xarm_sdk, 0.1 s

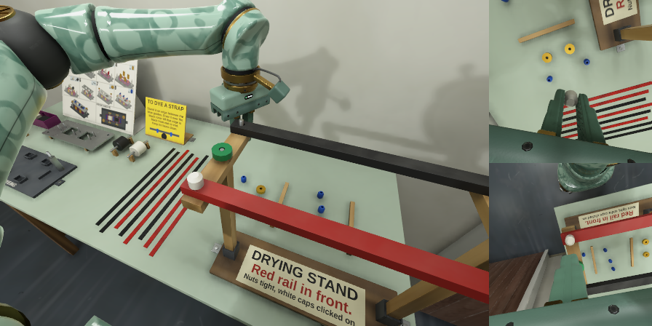R 292 -191 1239, 2 0 -100, 1 100 0, 0. L 519 181 1048, 1 0 -100, -85 52 -1, 17. Base. Head 22 43. Camera 159 31 1338, 67 27 -69, 37 -93 0
right.set_servo_cartesian([292.3, -190.7, 1239.3, 180.0, 1.0, 179.3])
right.set_gripper_position(0)
left.set_servo_cartesian([518.7, 181.2, 1048.4, -179.5, 0.0, -121.7])
left.set_gripper_position(130)
base.move(0.0, 0.0, 0.0)
head.move(21.8, 43.4)

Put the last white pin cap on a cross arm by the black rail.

right.set_servo_cartesian([292.1, -190.7, 1239.4, 180.0, 1.0, 179.3])
left.set_servo_cartesian([506.5, 173.4, 1095.3, -179.2, 0.3, -130.2])
left.set_gripper_position(0)
base.move(0.0, 0.1, 0.0)
